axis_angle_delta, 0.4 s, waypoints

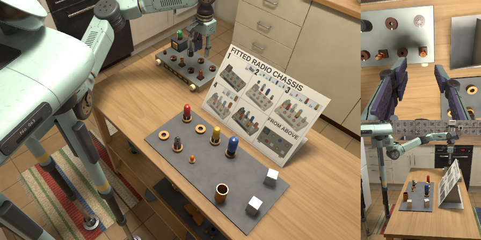R 734 -258 203, 0 0 -100, -46 -89 0, 46. Base. Camera -177 -581 908, 57 27 -77, 42 -91 0

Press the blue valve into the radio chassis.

position: -11.6 -9.4 -1.1; rotation: -0.01 0.02 -1.00 12.5
base: 0.0 0.0 0.0
